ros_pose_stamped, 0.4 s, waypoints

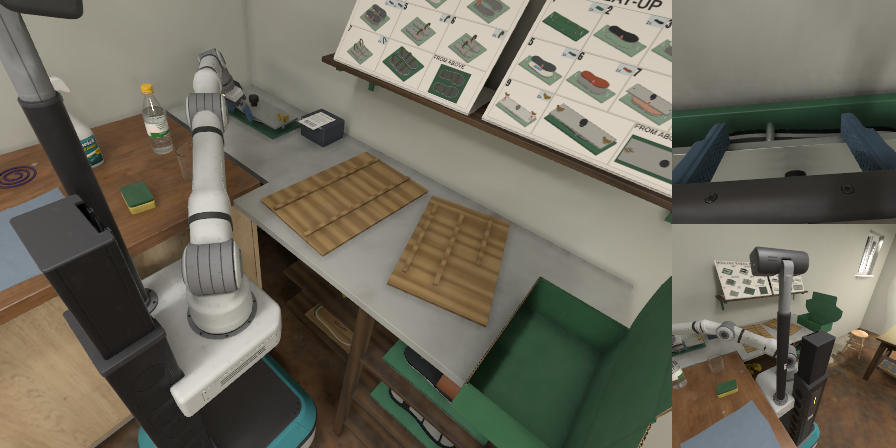R 572 604 39, 41 1 -91, -4 100 -1, 100. Base. Camera -182 -516 711, 57 46 -68, 68 -73 8
pose: {position: {x: 0.5724, y: 0.6038, z: 0.0387}, orientation: {x: -0.019, y: 0.977, z: 0.000, w: 0.211}}
gripper: {position: 0.0996}
base: {forward: 0.0000, left: 0.0000, turn_left: 0.000}

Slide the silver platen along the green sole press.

pose: {position: {x: 0.5991, y: 0.6020, z: 0.0409}, orientation: {x: -0.015, y: 0.968, z: 0.001, w: 0.249}}
gripper: {position: 0.0997}
base: {forward: 0.0001, left: 0.0000, turn_left: 0.000}
